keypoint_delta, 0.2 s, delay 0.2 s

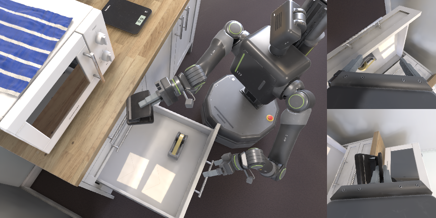R -65 761 364, -87 26 -41, -29 -96 -1, 9. L 229 1088 204, -70 71 -6, -57 -62 -54, 110. Camera 1276, 1 91 42, 100 -1 0

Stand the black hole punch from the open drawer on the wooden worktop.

R442493569508487476514504475 L500500500
